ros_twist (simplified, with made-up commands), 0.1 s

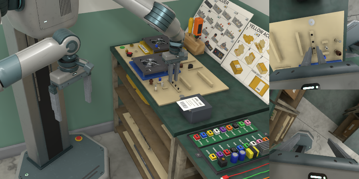R 467 -232 300, 0 0 -100, 0 -100 0, 128. L 415 492 46, 0 0 -100, -47 -88 0, 21. Base. Camera 1230 -819 1027, -52 64 -57, 77 64 1

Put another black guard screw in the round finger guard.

right_twist: {linear: {x: 0.000, y: 0.000, z: 0.000}, angular: {x: 0.00, y: 0.00, z: 0.00}}
right_gripper: {position: 0.128}
left_twist: {linear: {x: 0.008, y: -0.004, z: -0.028}, angular: {x: 0.00, y: 0.00, z: 0.00}}
left_gripper: {position: 0.021}
cmd_vel: {linear: {x: 0.000, y: 0.000}, angular: {z: 0.00}}
